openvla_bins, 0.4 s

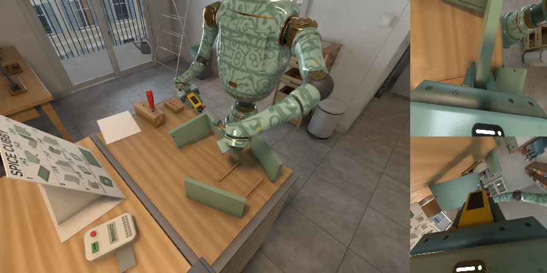R -46 -172 1029, 46 67 -58, 85 -51 9, 42. L 101 36 809, 1 21 98, 86 -50 10, 16. Base. Camera 704, -1 -73 -68

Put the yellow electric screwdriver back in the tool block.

100 93 143 147 107 134 73 128 128 128 128 128 128 0 128 128 128
